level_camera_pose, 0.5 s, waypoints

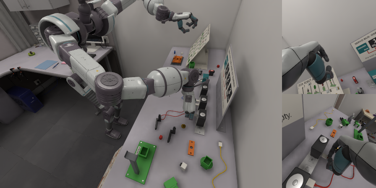R 235 689 528, 16 98 11, -33 15 -93, 0, tips 23 49 134, 28 66 136, 9 56 79. L 339 362 1057, 56 82 -14, -79 58 20, 8, tips 24 -38 133, 26 -78 135, 8 -54 93. Base. Camera 1483, -7 67 74, 99 11 0
R559672382516598511467515407000t500500500i500500500m500500500 L585590514556582486421558520008t500500500i500500500m500500500 B500500500

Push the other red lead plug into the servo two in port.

R561672381516598510467515407000t502509496i501492495m500500501 L585591514556582486421558520008m500499499 B501501500
